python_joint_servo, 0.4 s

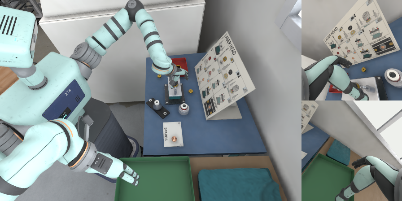R joints 118 71 -77 117 -125 99 -136, 480 -139 351, 0 0 -100, 100 0 0, 81, tips 13 -10 103, 18 89 104, 3 90 105. L joints 115 83 -117 117 -142 93 -91, 490 371 171, 0 0 -100, -54 -84 0, 81, tips 13 10 103, 17 -88 105, 4 -88 105. Torso joints 225. Base. Camera 636 -160 801, -32 48 -82, 91 41 -11
right.servo_j([2.064, 1.233, -1.350, 2.043, -2.190, 1.726, -2.374])
right.gripper.move(0.081)
right.move_thumb(0.013, -0.010, 0.103)
right.move_index(0.018, 0.089, 0.104)
right.move_middle(0.003, 0.090, 0.105)
left.servo_j([2.013, 1.457, -2.037, 2.049, -2.473, 1.631, -1.585])
left.gripper.move(0.081)
left.move_thumb(0.013, 0.010, 0.103)
left.move_index(0.017, -0.088, 0.105)
left.move_middle(0.004, -0.088, 0.105)
torso.move(0.225)
base.move(0.000, 0.000, 0.000)

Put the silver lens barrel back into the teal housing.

right.servo_j([2.064, 1.235, -1.349, 2.045, -2.189, 1.727, -2.373])
left.servo_j([1.848, 1.265, -1.995, 1.936, -2.519, 1.458, -1.502])
left.move_index(0.017, -0.087, 0.105)
left.move_middle(0.004, -0.088, 0.106)
